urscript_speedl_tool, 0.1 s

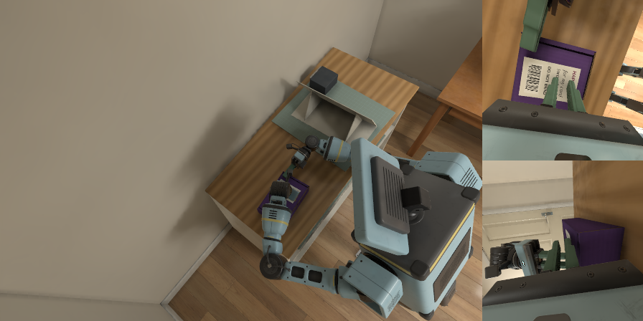R -11 1467 615, -67 12 -73, -2 98 19, 10. L 8 1465 527, 20 94 28, 81 0 -58, 18. Base. Camera 1562, -14 89 43, 99 16 0

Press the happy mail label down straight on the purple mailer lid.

speedl(in_tool([0.031, -0.133, -0.160, 0.02, 0.01, 0.03]), a=5) # right
rq_move(139) # right
speedl(in_tool([-0.004, -0.137, 0.018, 0.00, 0.00, 0.00]), a=5) # left
rq_move(213) # left
set_base([0.000, 0.000, 0.00])
